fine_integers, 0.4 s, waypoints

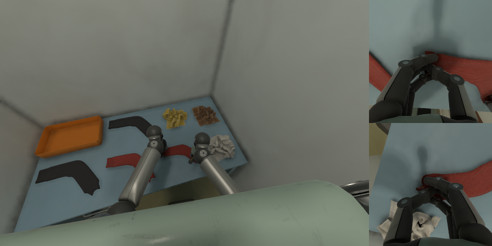R 418 -141 820, 1 0 -100, 68 73 1, 0, tips 0 2 139, 23 -4 141, 0 12 147, -23 -4 141. L 490 83 820, -1 0 -100, 17 -99 0, 0, tips 0 -1 140, 23 4 141, 0 -11 147, -23 5 141. Base. Head -9 54. Camera 125 -12 1624, 58 -9 -81, -15 -99 0
41844,-14135,81971,11481,29145,124,0,0,174,13932,2303,-351,14090,0,1178,14689,-2303,-372,14104,49019,8262,81981,31305,2637,-85,0,0,-53,13978,2303,448,14083,0,-1093,14666,-2303,473,14070,0,0,0,-1519,9481

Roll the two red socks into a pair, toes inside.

41853,-14106,84512,11474,29156,107,0,0,1412,13186,2303,-447,14091,0,-601,14003,-2303,-446,14095,49039,8316,84484,31299,2642,-90,0,0,-1318,13110,2303,505,14083,0,543,13991,-2303,422,14042,-4,7,0,-1515,9482
